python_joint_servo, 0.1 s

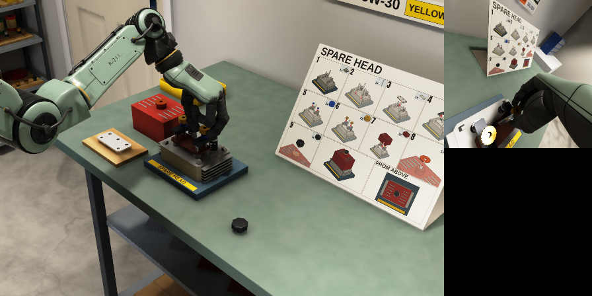R joints -21 36 72 -36 -96 68, 734 130 140, 0 1 -100, 58 -81 0, 21, tips 19 36 149, 31 76 150, 8 76 150, -13 48 79. Torso joints 752. Base. Camera 111 -810 785, 49 69 -53, 81 -58 0
arm.servo_j([-0.366, 0.629, 1.259, -0.621, -1.674, 1.184])
arm.gripper.move(0.021)
arm.move_thumb(0.019, 0.036, 0.149)
arm.move_index(0.031, 0.076, 0.150)
arm.move_middle(0.008, 0.076, 0.150)
arm.move_ring(-0.013, 0.048, 0.079)
torso.move(0.752)
base.move(0.000, 0.000, 0.000)

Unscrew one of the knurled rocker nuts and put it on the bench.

arm.servo_j([-0.343, 0.566, 1.374, -0.553, -1.591, 0.966])
arm.gripper.move(0.003)
arm.move_thumb(0.021, 0.054, 0.143)
arm.move_index(0.030, 0.068, 0.147)
arm.move_middle(0.008, 0.068, 0.146)
arm.move_ring(-0.013, 0.048, 0.075)
